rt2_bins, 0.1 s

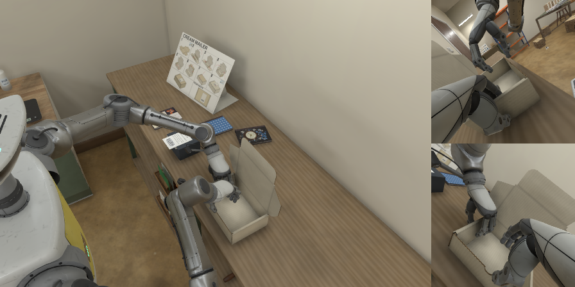R 578 23 102, 8 1 -100, 98 17 8, 60, tips 12 13 134, 25 89 135, 6 89 135, -11 89 131. L 638 132 30, -1 -18 -98, 2 98 -18, 19, tips 16 -37 132, 25 -72 135, 6 -72 135, -11 -72 131. Base. Camera 215 -528 1056, 37 61 -70, 85 -53 -1

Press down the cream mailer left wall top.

0 131 137 129 128 125 129 108 128 128 128 128 128 128 128 128 128 128 128 128 137 128 128 128 128 128 244 128 127 127 127 130 127 128 129 128 128 128 128 128 128 128
